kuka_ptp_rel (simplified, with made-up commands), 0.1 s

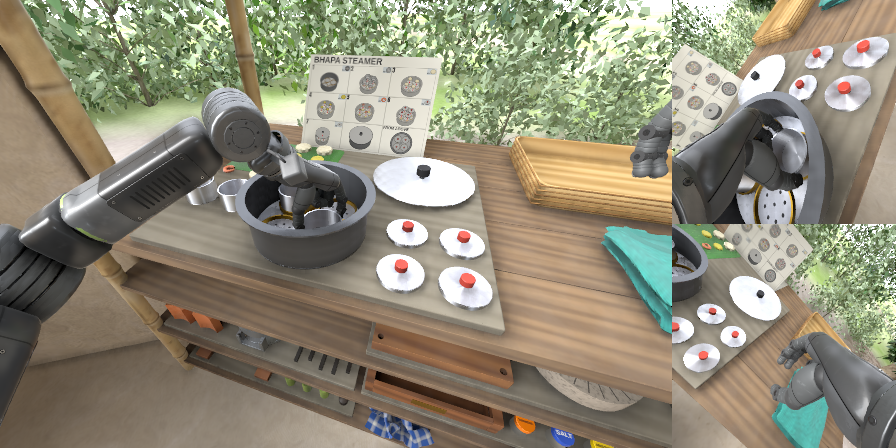R joints 131 65 -70 106 -90 104 -140, 455 -326 242, -1 0 -100, 100 0 -1, 33, tips 15 23 124, 23 71 125, 7 71 125, -10 40 66, -21 39 59. L joints 99 32 -65 94 82 -77 11, 568 60 78, 0 0 -100, -66 75 0, 48, tips 15 -4 125, 15 -89 126, 6 -45 63, -10 -43 56, -22 -42 51. Torso joints 154. Base. Camera 192 5 381, 77 6 -63, 6 -100 -1

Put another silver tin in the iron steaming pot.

R: GRIP(33.3)
L: GRIP(53.4)
L: SET_thumb({thumb_x -0.2, thumb_y 2.4, thumb_z -0.1})
L: SET_index({index_x 0.0, index_y -1.8, index_z 0.2})
